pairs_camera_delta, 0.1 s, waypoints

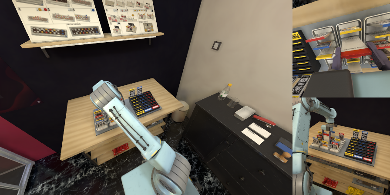R -265 99 804, 11 87 49, -89 31 -35, 57. Base. Camera 739, 0 -76 -65

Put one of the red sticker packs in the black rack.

position x=+19 y=-69 z=-27 rotation rx=-0.4 ry=-8.5 rz=-7.2 grip=-3 | base forward=+0 left=+0 turn_left=+0.0
